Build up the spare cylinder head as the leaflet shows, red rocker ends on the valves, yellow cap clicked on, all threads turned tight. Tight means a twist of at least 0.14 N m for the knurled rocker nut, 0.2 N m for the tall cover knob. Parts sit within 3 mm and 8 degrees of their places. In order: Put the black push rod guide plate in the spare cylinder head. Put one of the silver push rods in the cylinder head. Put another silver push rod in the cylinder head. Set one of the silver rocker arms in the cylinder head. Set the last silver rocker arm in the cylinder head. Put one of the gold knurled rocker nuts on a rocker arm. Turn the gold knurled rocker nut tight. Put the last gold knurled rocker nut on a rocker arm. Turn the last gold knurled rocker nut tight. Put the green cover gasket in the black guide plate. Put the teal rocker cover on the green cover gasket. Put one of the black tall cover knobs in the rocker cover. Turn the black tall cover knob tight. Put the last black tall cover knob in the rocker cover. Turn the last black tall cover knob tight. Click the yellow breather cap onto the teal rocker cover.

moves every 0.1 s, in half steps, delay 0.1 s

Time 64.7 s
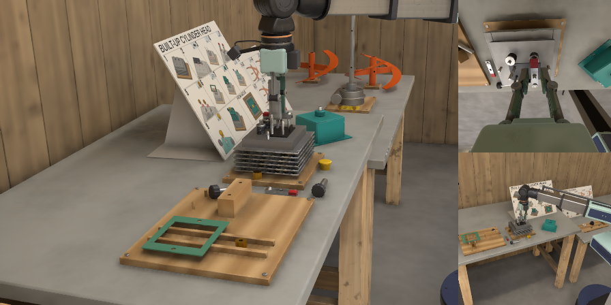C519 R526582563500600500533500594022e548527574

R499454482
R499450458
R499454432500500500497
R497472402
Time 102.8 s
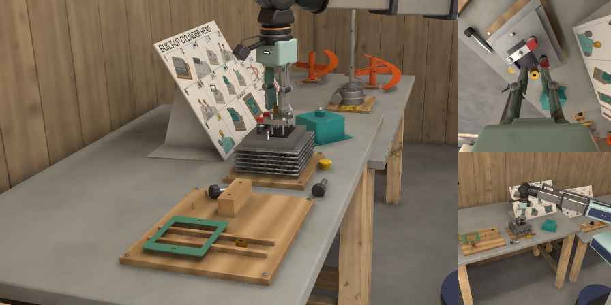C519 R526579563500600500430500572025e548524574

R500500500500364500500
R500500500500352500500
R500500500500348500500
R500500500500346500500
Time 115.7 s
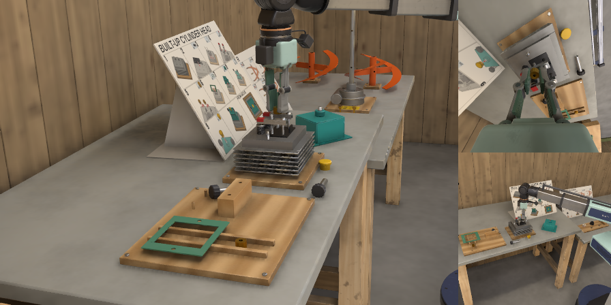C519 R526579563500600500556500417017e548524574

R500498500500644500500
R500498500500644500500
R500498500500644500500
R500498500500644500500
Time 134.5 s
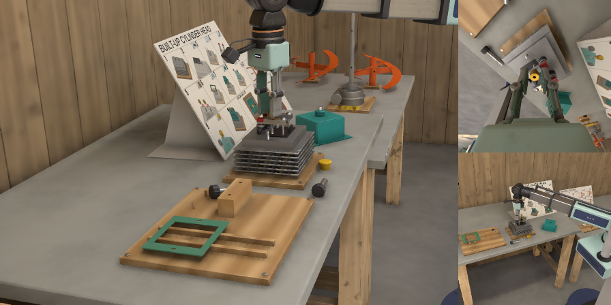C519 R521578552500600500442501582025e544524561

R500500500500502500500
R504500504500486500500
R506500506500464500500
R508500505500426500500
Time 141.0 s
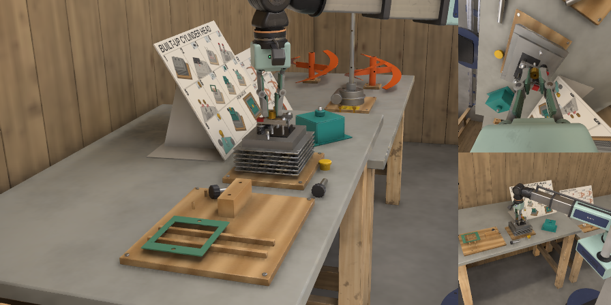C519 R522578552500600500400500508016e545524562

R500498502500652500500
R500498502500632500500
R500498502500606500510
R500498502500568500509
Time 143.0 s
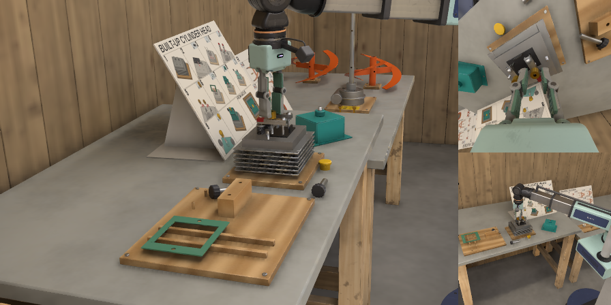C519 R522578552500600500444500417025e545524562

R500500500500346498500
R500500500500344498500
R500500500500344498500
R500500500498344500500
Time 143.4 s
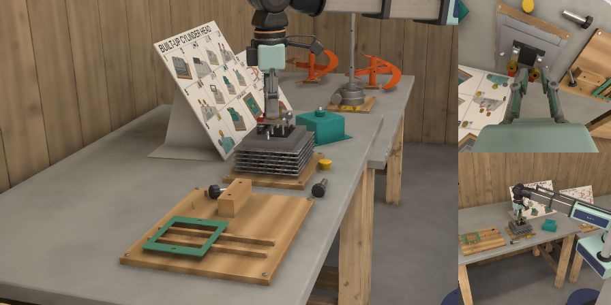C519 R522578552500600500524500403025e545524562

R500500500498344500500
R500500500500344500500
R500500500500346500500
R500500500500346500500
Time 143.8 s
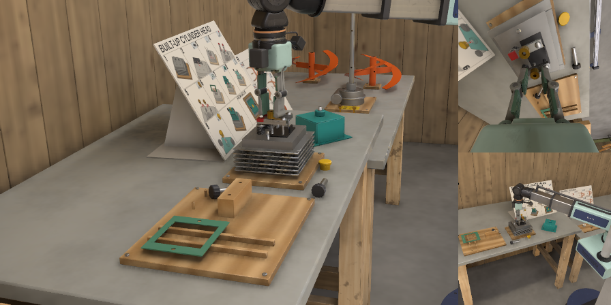C519 R522578552500600500588500453025e545524562

R500500500500346500500
R500500500500344500500
R500500500500344500500
R500500500500344500500
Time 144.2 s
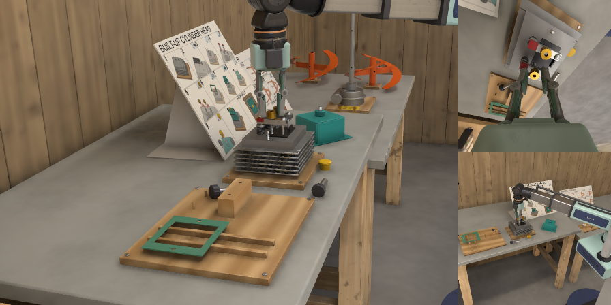C519 R522578552500600500594500533025e545524562

R500500500498344500500
R500500500498346500500
R500500500500350500500
R500500500500368500500
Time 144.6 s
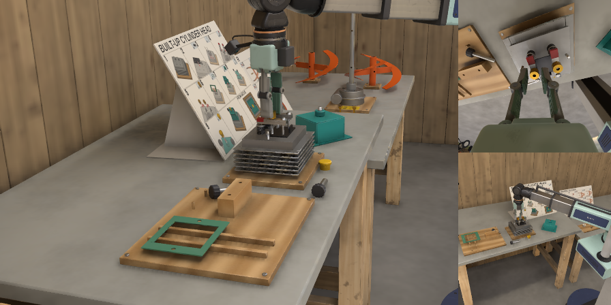C519 R522579552500600500539500592025e545524562

R500500500500394500500
R500500500500430500500
hold
hold
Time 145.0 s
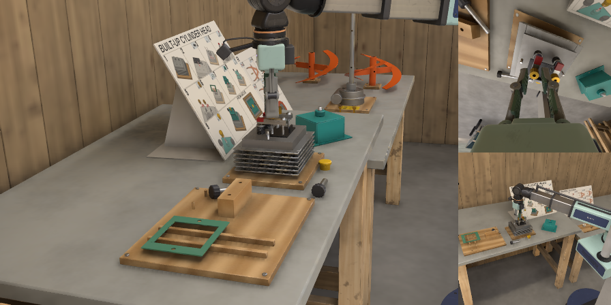C519 R522579552500600500494500600025e545524562

R500500500500496500475
hold
hold
hold
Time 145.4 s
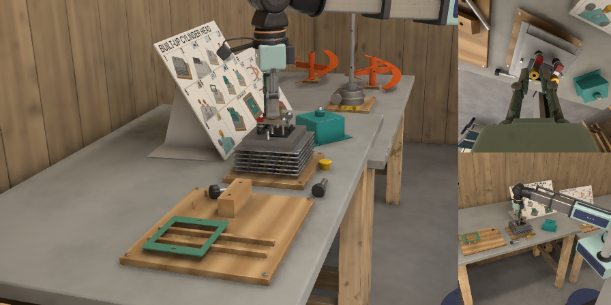C519 R522579552500600500492500600016e545524562

hold
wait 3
R500500502500516500500
R500500502500538500500
R500500502500576500500
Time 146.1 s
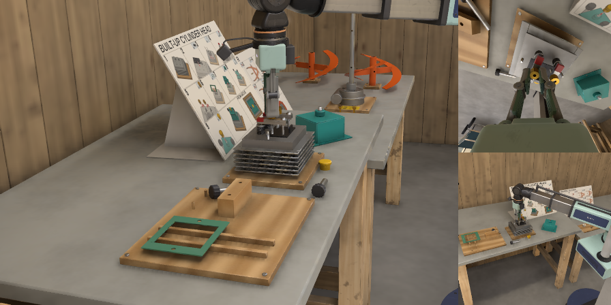C519 R522579552500600500493500600016e545524562

R500500502500610500500
R500500502500636500500
R500500502500648500500
R500500502502654500500
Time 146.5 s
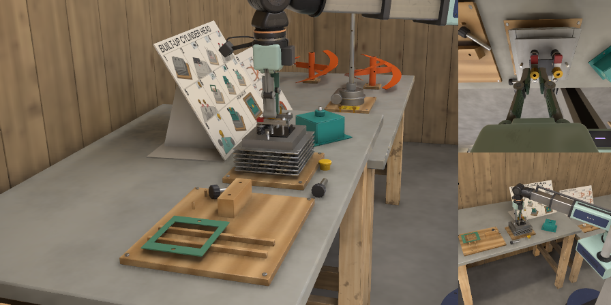C519 R522579552500600500550500587016e545524562

R500500502502656500500
R500500502502656500500
R500500502500656500500
R500500502500656500500
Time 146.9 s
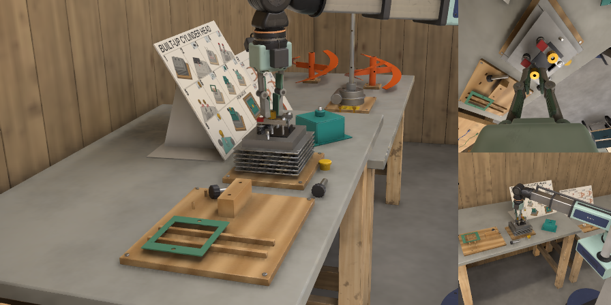C519 R522579552500600500597500522016e545524562

R500500502500656500500
R500500502500658500500
R500500502500658500500
R500500502500658498500
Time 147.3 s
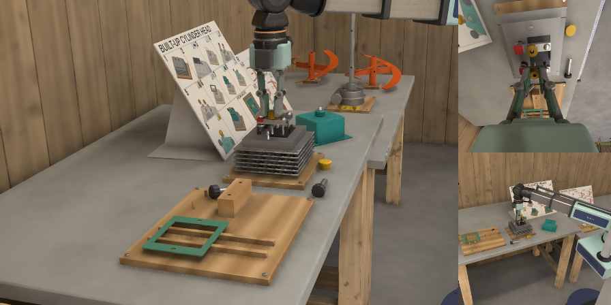C519 R522579552500600500588500452016e545524562

R500498502500656498500
R500498502500656498500
R500498502502656500500
R500498502502656500500
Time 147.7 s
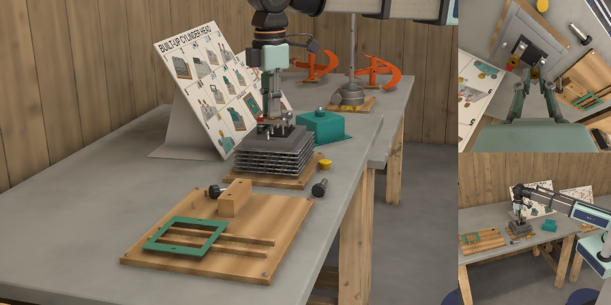C519 R522579552500600500513500401016e545524562

R500498502502656500500
R500498502500656500500
R500498502500656500500
R500498502500658500500
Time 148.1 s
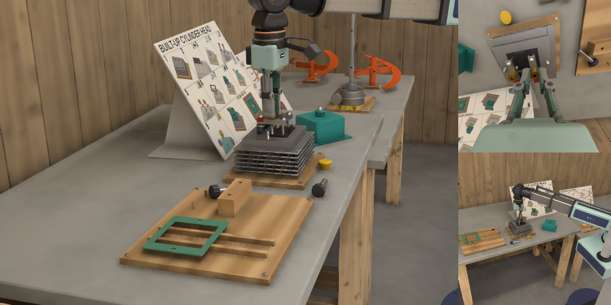C519 R522579552500600500435500424016e545524562

R500498502500658500500
R500498502502656500500
R500498502502656500500
R500498502502656500500
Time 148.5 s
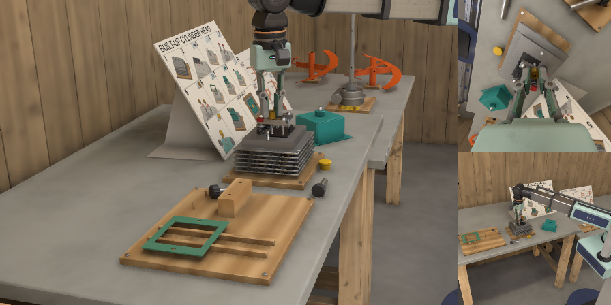C519 R522579552500600500400500497016e545524562

R500498502500654500500
R500498502500634500500
R500498502500608500510
R500498502500570500509
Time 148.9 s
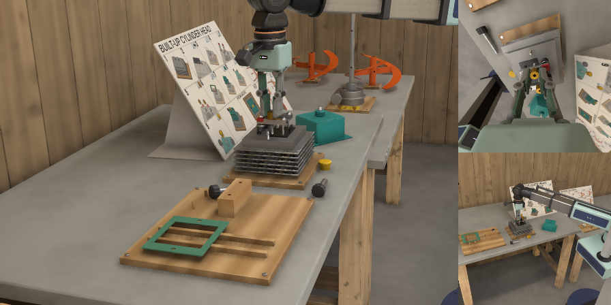C519 R522579552500600500427500568016e545524562

hold
hold
R500500498500502500500
R500500498500486500500
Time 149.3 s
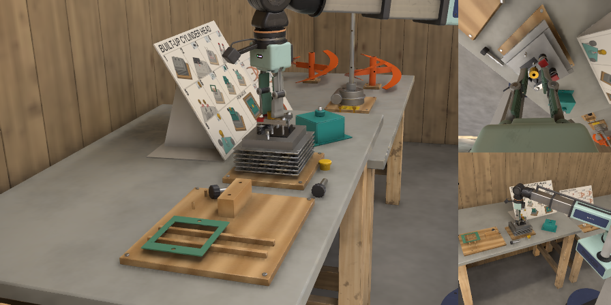C519 R522578553500600500444500583025e545524562

R500502500500464500500
R500502500500426500500
R500502500500390500500
R500500500500364500500
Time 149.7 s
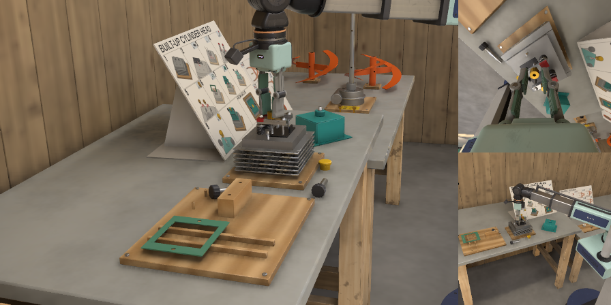C519 R522579552500600500426500568025e545524562

R500500500500352500500
R500500500500346500500
R500500500500346500500
R500500500500344500500
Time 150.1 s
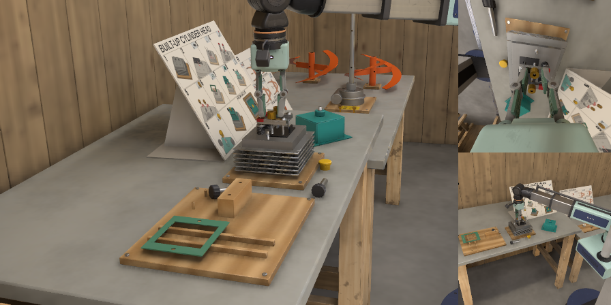C519 R522579552500600500400500496025e545524562

R500500500500344500500
R500500500500344500500
R500500500500346500500
R500500500500346500500
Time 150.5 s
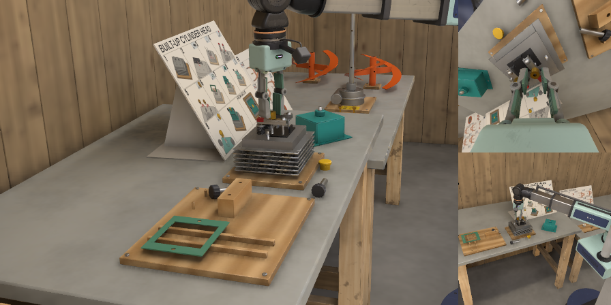C519 R522579552500600500428500430025e545524562

R500500500500346500500
R500500500500344500500
R500500500500344500500
R500500500500344500500
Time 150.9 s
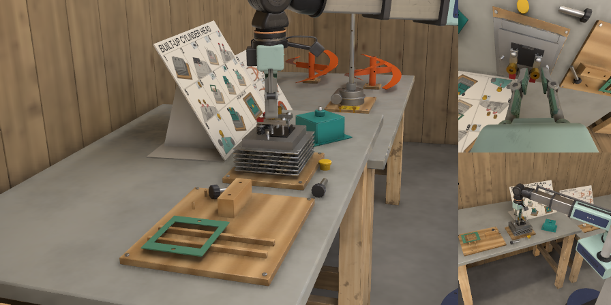C519 R522579552500600500503500400025e545524562

R500500500500344500500
R500500500500346500500
R500500500500346500500
R500500500500346500500
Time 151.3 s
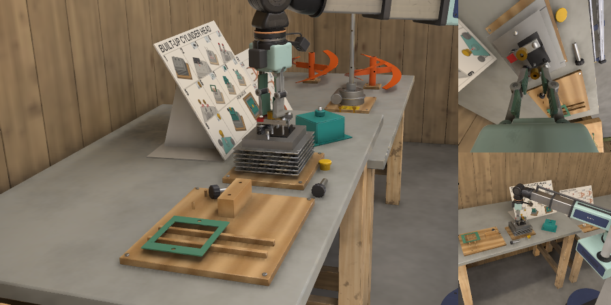C519 R522579552500600500583500444025e545524562

R500500500500344500500
R500500500500344500500
R500500500500344500500
R500500500500344500500
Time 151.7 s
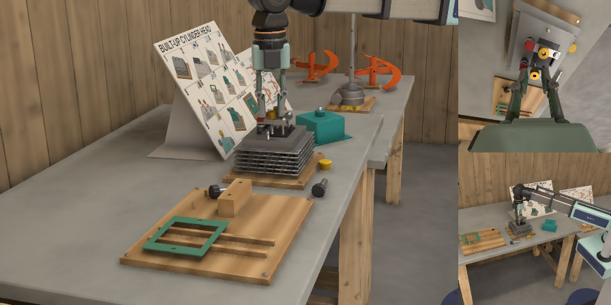C519 R522579552500600500597500523025e545524562

R500500500500344500500
R500500500500346500500
R500500500500350500500
R500500500500368500500
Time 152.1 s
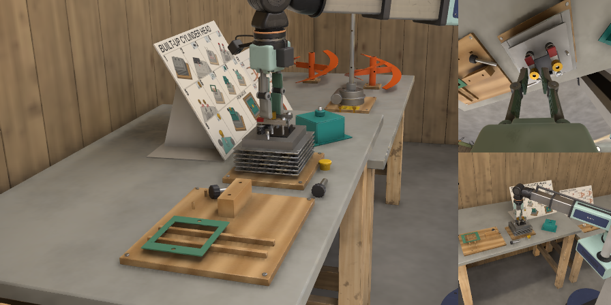C519 R522579552500600500548500588025e545524562

R500500500500394500500
R500500500500432500500
R500500500500462500500
hold
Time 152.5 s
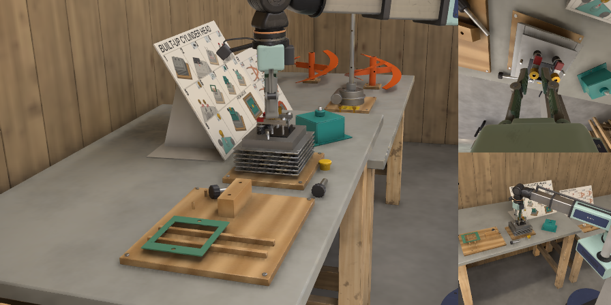C519 R522579552500600500496500600025e545524562

R500500500500494500475
hold
hold
hold
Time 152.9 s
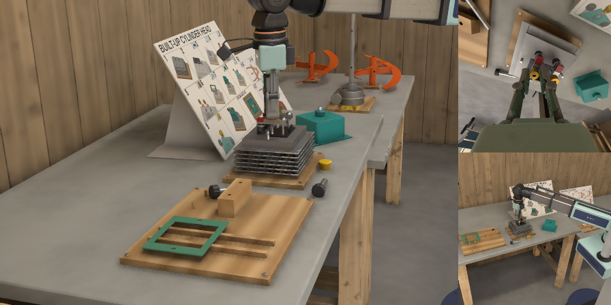C519 R522579552500600500491500600016e545524562

hold
hold
R500500502500518500500
R500500502500538500500
R500500502500576500500
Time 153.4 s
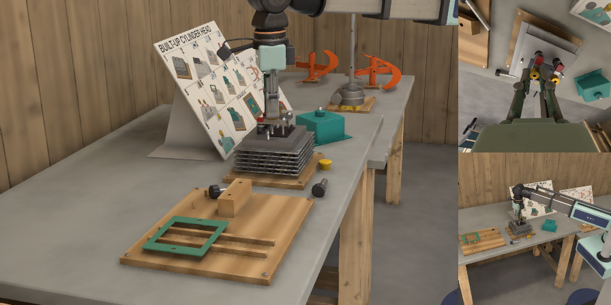C519 R522579552500600500495500600016e545524562

R500500502500610500500
R500500502500636500500
R500500502502650500500
R500500502502654500500
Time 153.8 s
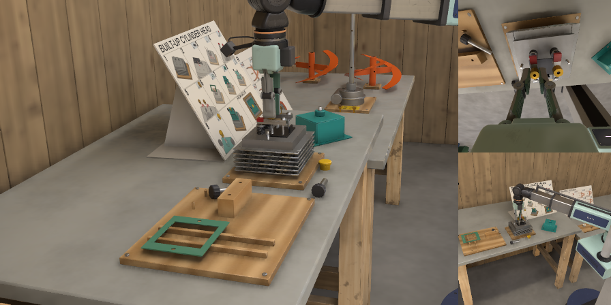C519 R522579552500600500558500582016e545525562

R500500502502656500500
R500500502502656500500
R500500502500658500500
R500500502500658500500
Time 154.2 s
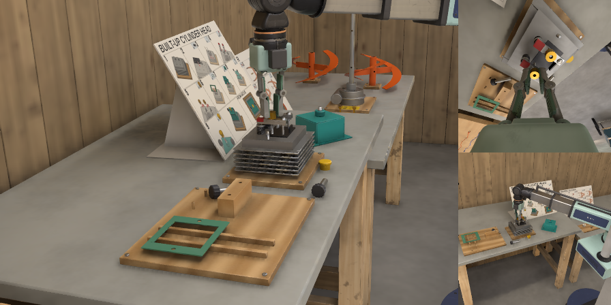C519 R522579552500600500599500512016e545525562

R500498502500658500500
R500498502500656500500
R500498502500656498500
R500498502500656498500
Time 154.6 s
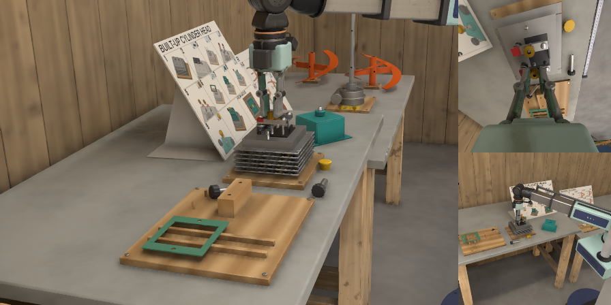C519 R522579552500600500576500435016e545525562

R502498502500656498500
R502498502502656500500
R502498502502658500500
R502498502502658500500
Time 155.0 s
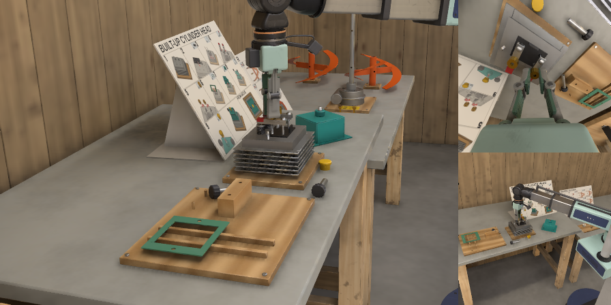C519 R522579552500600500503500400016e545525562

R502498502500658500500
R502498502500656500500
R502498502500656500500
R502498502500656500500
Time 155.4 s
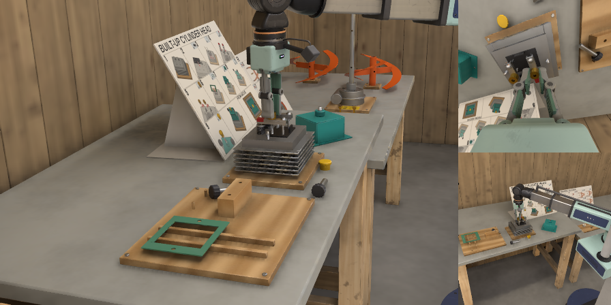C519 R522579552500600500428500431016e545525562

R502498500500656500500
R500498500500656500500
R500498500500658500500
R500498500500656500500
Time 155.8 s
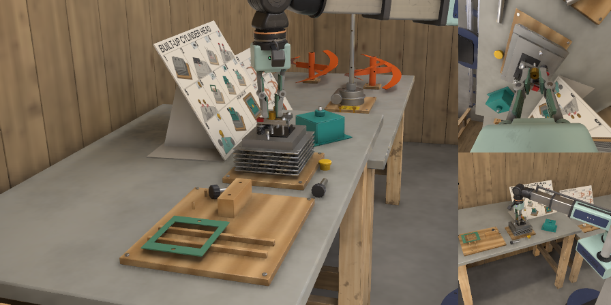C519 R522579552500600500400500508016e545525562

R500498500500652500500
R500498500500632500500
R500498500500606500510
R500498502500568500509
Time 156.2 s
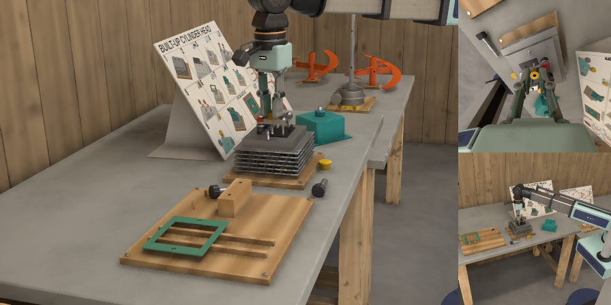C519 R522579552500600500432500573016e545525562

R500498502500538500500
hold
R500500500500502500500
R500500500500484500500
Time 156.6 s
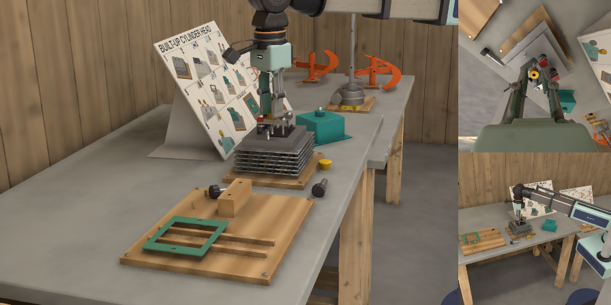C519 R522579553500600500444500583025e545524562

R500500500500462500500
R500500500500426500500
R500500500500392500500
R500500500500368500500
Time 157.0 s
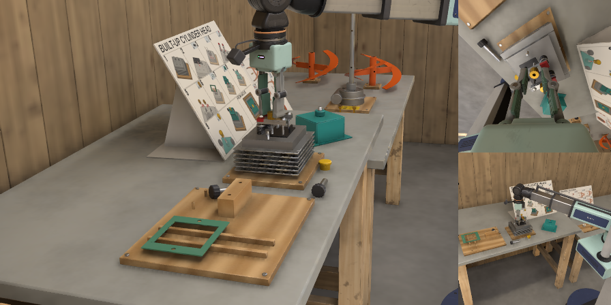C519 R522579553500600500421500561025e545524562

R500500500500356500500
R500500500500352500500
R500500500500350500500
R500500500500350500500
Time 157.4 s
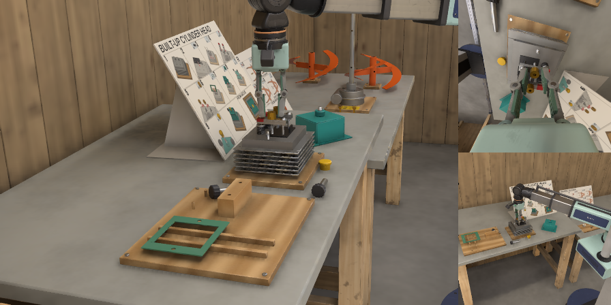C519 R522579553500600500401500488025e545524562

R500500500500350500500
R500500500500350500500
R500500500500350500500
R500500500500348500500
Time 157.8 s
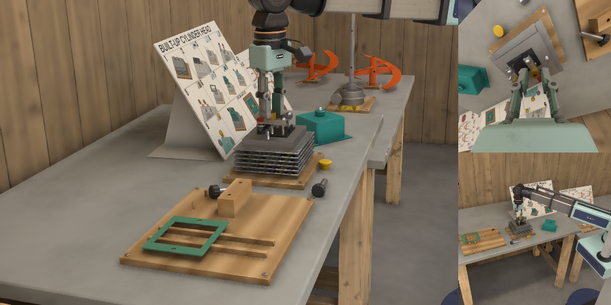C519 R522579553500600500440500420025e545524562

R500500500500348500500
R500500500500348500500
R500500500500350500500
R500500500500350500500
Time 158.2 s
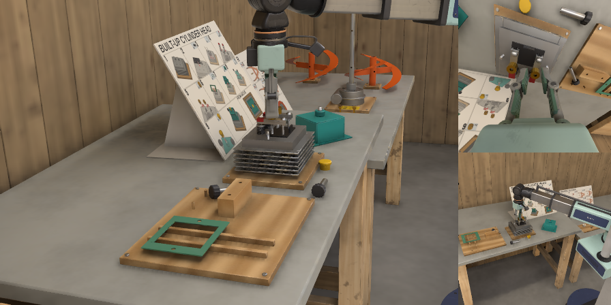C519 R522579553500600500517500401025e545524562

R500500500500350500500
R500500500500350500500
R500500500500348500500
R500500500500348500500
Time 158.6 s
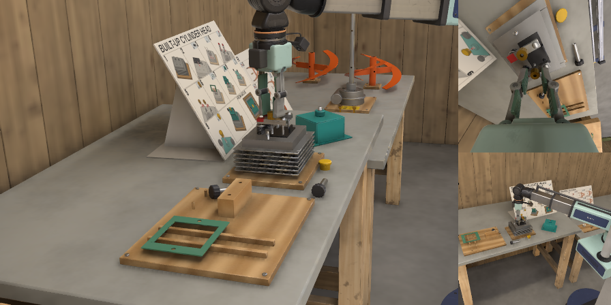C519 R522579553500600500583500444025e545524562

R500500500500348500500
R500500500500350500500
R500500500500354500500
R500500500500372500500
